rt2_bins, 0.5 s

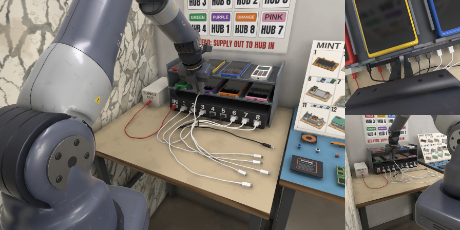R 647 -224 119, 37 -18 -91, -43 -90 0, 11. Base. Camera -161 -204 471, 87 10 -49, 7 -100 -7

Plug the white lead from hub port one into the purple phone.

0 137 123 129 128 127 130 255 128 128 128
